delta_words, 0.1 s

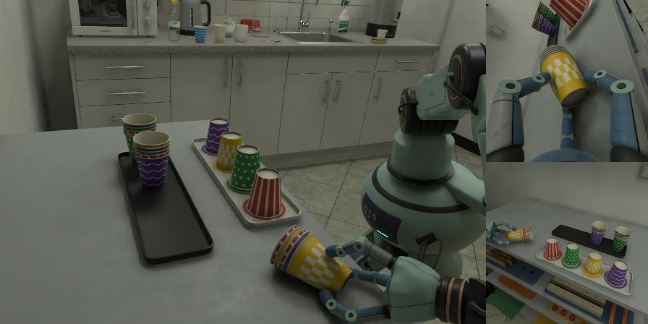R 178 419 472, -77 29 57, 24 96 -17, 59, tips 0 -37 146, 33 19 147, -33 19 146. Base. Camera 1306, 3 44 90, 100 -7 0

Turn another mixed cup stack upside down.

R left 3 down 1 away 2 tipaway 0 close 18t500502500i497499500m503498500 B500500500
